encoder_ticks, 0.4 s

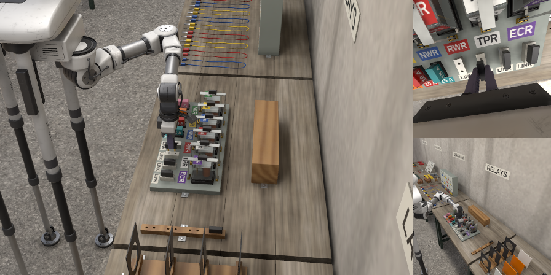R joints -47 92 90 133 88 88 94, 570 -118 82, -1 0 -100, 1 -100 0, 14. Torso joints 670. Base. Camera 854 -1577 1312, -8 77 -63, 100 10 -1
1513,3096,3071,3560,3047,3055,3114,14,670,0,0,2048

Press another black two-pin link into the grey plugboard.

1516,3086,3096,3558,3072,3043,3119,0,670,0,0,2048
